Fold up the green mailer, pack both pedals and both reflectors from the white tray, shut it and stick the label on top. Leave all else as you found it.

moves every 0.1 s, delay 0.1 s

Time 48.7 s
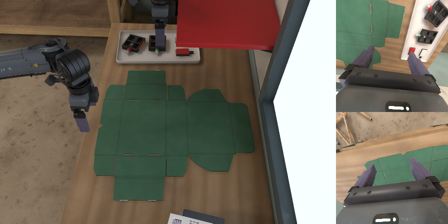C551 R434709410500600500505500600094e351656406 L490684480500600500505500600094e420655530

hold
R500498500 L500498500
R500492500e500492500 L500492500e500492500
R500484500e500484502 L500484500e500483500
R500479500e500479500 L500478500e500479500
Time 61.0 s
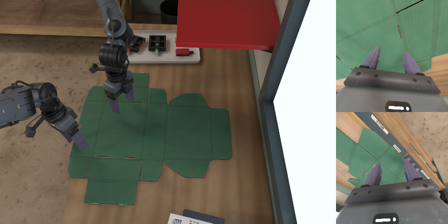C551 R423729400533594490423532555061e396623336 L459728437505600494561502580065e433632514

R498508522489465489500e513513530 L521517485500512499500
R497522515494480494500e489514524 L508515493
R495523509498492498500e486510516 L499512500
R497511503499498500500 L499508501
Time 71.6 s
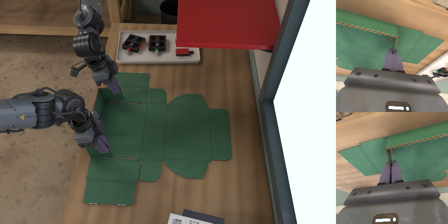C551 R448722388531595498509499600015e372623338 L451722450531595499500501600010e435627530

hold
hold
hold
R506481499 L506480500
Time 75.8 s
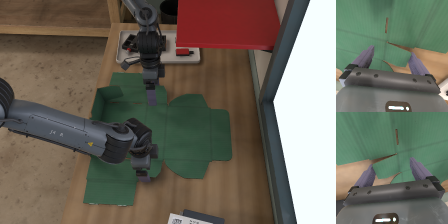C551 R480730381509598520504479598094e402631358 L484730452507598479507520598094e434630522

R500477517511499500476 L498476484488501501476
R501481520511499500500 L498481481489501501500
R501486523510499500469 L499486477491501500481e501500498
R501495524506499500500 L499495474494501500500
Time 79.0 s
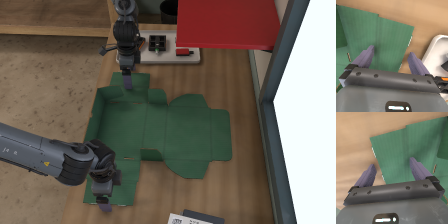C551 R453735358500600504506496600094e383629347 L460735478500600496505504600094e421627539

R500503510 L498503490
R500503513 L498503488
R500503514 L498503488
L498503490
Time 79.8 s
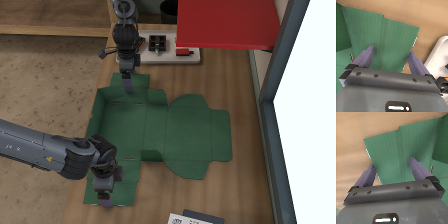C551 R453735361500600502506498600094e383630348 L459735475500600497505503600094e421629537

R500495504499500500500 L500495494502501500500
R501489505 L500489494
R501481508503500500500 L500481491497500500500
R501476513506500499500 L499475489493500500500
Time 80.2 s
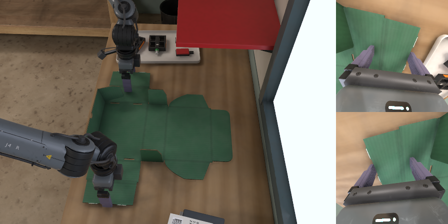C551 R453733361500600500506500600094e382630348 L460733474500600501506499600094e422629536

R500475518508499499500 L499473483492500500500
R500478518509499500500 L499476483492500501500
R500491503508500500500 L500490496492500501500e498495511
R499507487507500499500 L500507513493500500500
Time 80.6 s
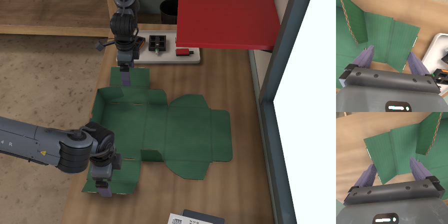C551 R453722365500600508506492600094e379630350 L459722470500600493505507600094e418628538

R499524484506500499500 L500524518494500500500
R499533488505500500500 L500533512495500500500
R500521499 L501521501497500500500
R501502507501500500500 L500502492498500500500
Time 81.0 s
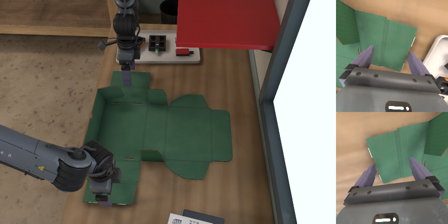C551 R453731360501599517506483598094e383630348 L459731476499599484505516599094e418626542

R501486511504500500500 L499486489496500500500
R501476514508500499500 L499476487492500501500
R500473520509499499500 L499472480491500501500
R500475527509499500500 L498473473491500500500
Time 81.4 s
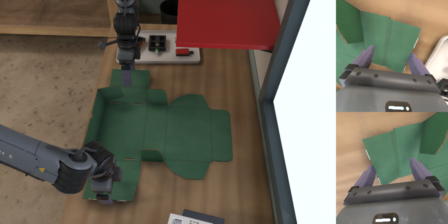C551 R453727362501598522506478597094e382630348 L459727473499598479505522598094e417626543

R501476532508500500500 L498474467492501500500
R501474534506500500486 L497474466493500500486
R501475529505500500500e498502503 L498474470495500500500
R501477524504500500466e501497493 L498476476497500501466e505503493
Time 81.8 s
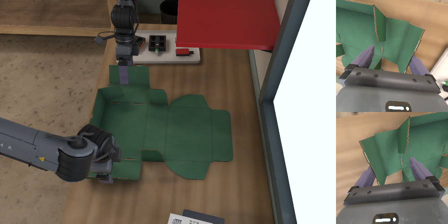C551 R454715374502595531506469595094e380631352 L459715461499595469505531595094e416627542

R501480524e504495488 L499480475
R501485527501500500460e506495488 L499485472499500500460
R501493532500500500460e508497492 L498493468500500500461
R501502536499500500460e509501502 L498501465501500500461
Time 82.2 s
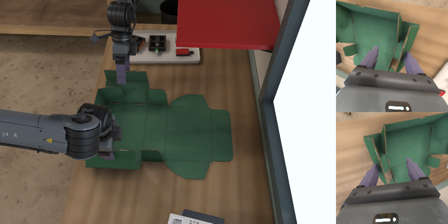C551 R455706385502594533506467594069e382630348 L458706450498594467505533594065e418629537

R501511534498499500471 L498511466503500500500
R501518531497499500500 L498517470504500500500
R501518525496500500500 L498517476504500499500
R500510515495500501500 L499511486505500499500
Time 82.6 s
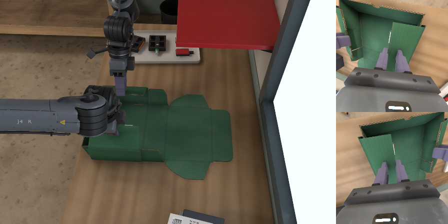C551 R455710400502595530505470595025e385631352 L457710435498595470505530595025e421633524

R499490491495500501500 L500490510505500500500
R498469471495500499500 L501468529505500499500
R499458457492502493500 L504459542507499493500
R503458458491499487517 L506459536507500486507e492493531
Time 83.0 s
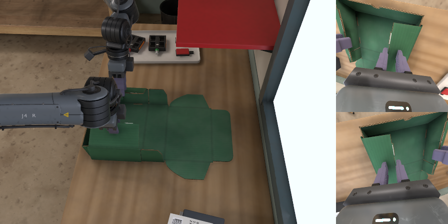C551 R455706398502598522505478597025e386631352 L457705438500598478505522597026e420634522

R512478473495481489500 L502478502504513485500e520490522
R524499488498461495533e533486474 L499500465502528488514e545490501
R532506492499453497500e552482473 L500511451501535489500
R529508492500451498529e553482481 L497517452500536490535
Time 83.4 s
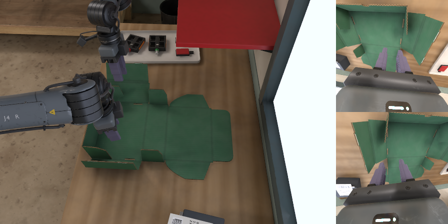C551 R460696386511598517474486596046e387626340 L458696439515597482529513595035e427630529

R525509495500451498500e551483490 L493526457500533492500
R527509495500451497519e550482497 L494534460500529492540
R526509494499452497500e546485505 L495540466500526493500
R522513496499455498505 L496545475500522494500
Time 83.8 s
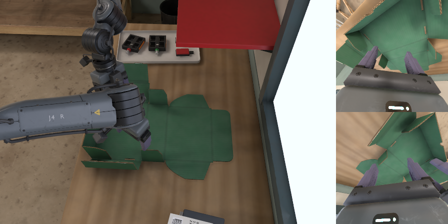C551 R473700383500598521415489552089e410618334 L456708418518595475572505569082e446626516

R518528502500469499500 L497550487500513497500
R515539506500485499500 L498550496
R507528505 L497537500
L498520500499500500500
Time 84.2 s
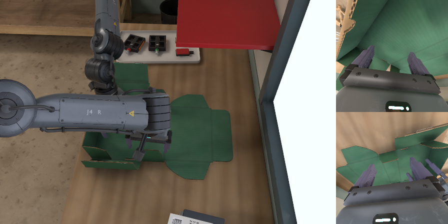C551 R482712383492598518401491506094e425616343 L456729411518594472585500552093e447626501

L499510499
R500500500500500500500 L499508501
hold
hold
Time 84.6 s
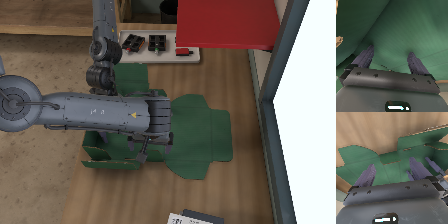C551 R483714384492598518401491506094e426616344 L455734411518594470585500552093e445627499

R499500499
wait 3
R499500500
R498500500
hold
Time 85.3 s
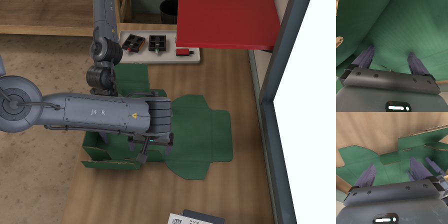C551 R482714384492598518401491506094e426616344 L455734411518594471585500552093e445627499

hold
hold
R499516499
R498531498
R493525499
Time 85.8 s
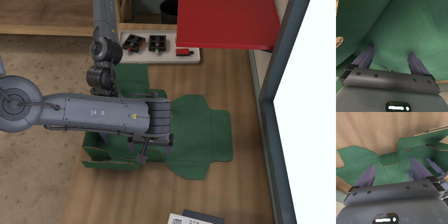C551 R482717384492598518401491506094e426617345 L455734411518594471585500552093e445627499

R489510500
R486496499
R483486500
R477484500
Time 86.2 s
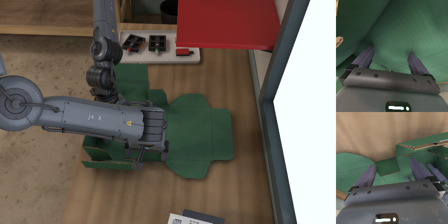C551 R479722384493598518401492506094e424618346 L455734411518594471585500552093e445627499

R472486501
R468491501
R466495501
R467500501
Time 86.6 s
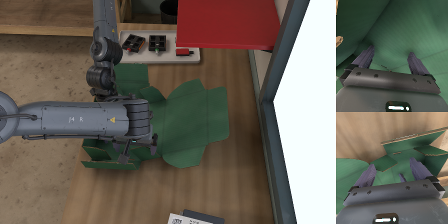C551 R470715384495598518400493506094e414618338 L455734411518594471585500552093e445627499

R468504501
R470508500
R473511500500500503486
R481511501499500499500
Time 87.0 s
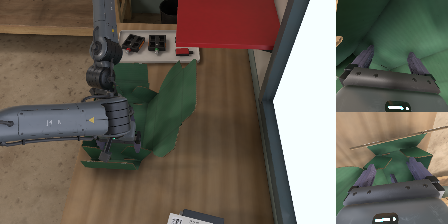C551 R459714385495598518400494506094e406618333 L455734411518594471585500552093e445627499

R489510501499500495479
R495510502499500497500
R497510502499500501469 L499504503500498500472e501500499
R497509504 L499486510501489502500e502500515
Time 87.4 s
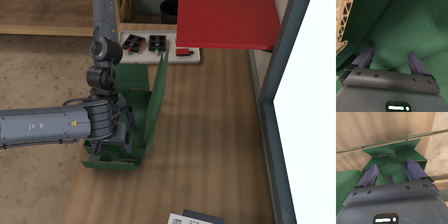C551 R455717385502598518400501506074e399618330 L455734411518594471585500552093e445627499

R498507505500500501486 L500465520502478504460e498501532
R498508506 L503457529503470505460
R500507505500500500495 L505462537504464506460
R499508504 L506470546504458507460
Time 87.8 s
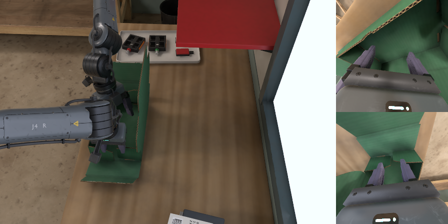C551 R455718387501598518400500506046e400619332 L456721419520596479567502574081e443628510

R500508505500500500484 L507479554504456507468
L506489558504466505500
R500508503 L505497555503480503500
L503500534502491501500
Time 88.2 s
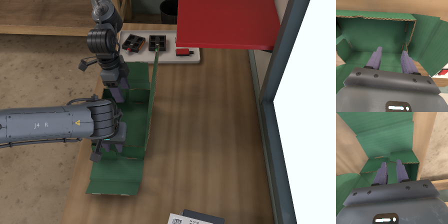C551 R455719388500598517400499506027e401619333 L459712440518598496514501599051e426632525

L501500512
hold
hold
hold
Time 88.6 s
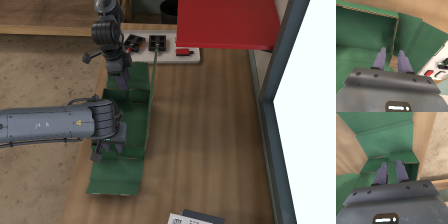C551 R455719388500598517400499505027e401620333 L460712449517598499506500600035e422631530

hold
hold
hold
L499500503
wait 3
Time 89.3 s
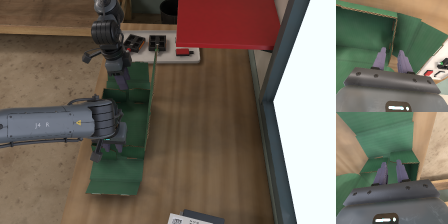C551 R455719388500598517400499505027e401620333 L459712449517598499506500600035e422631530

R503506504500499499506 L500523502500498500495e513498497
R506505505 L501543504500498500487e519498492
R506505505500499498500 L503535504500499500500e513500492
L501519501499499500469
